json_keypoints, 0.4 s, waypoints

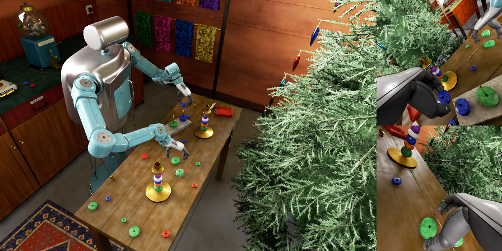R 512 -210 43, 0 0 -100, 98 18 0, 72, tips 15 3 124, 24 90 125, 6 90 125. L 472 132 160, 0 0 -100, -94 34 0, 32, tips 15 -23 125, 24 -70 125, 6 -70 125. Base. Camera 704 -1074 1010, -12 76 -64, 98 21 6
{"right": {"points": [511.5, -210.3, 163.4, 466.6, -218.2, 43.3, 557.1, -201.7, 43.6], "thumb": [14.8, 3.0, 124.2], "index": [23.6, 89.9, 125.3], "middle": [6.5, 90.1, 125.2]}, "left": {"points": [472.1, 131.6, 279.9, 447.6, 140.4, 159.9, 496.6, 122.9, 159.9], "thumb": [15.2, -22.6, 124.5], "index": [24.2, -69.8, 125.1], "middle": [6.3, -69.5, 124.7]}, "base": [0.0, 0.0, 0.000]}

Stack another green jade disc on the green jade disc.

{"right": {"points": [510.0, -210.9, 140.6, 475.6, -216.9, 20.5, 545.0, -204.3, 20.8], "thumb": [14.8, 11.0, 124.3], "index": [23.6, 81.6, 125.3], "middle": [6.4, 82.5, 125.3]}, "left": {"points": [470.4, 128.3, 257.6, 452.9, 134.6, 137.6, 487.8, 122.2, 137.6], "thumb": [15.3, -27.9, 123.8], "index": [23.9, -67.3, 124.5], "middle": [6.3, -66.0, 123.8]}}
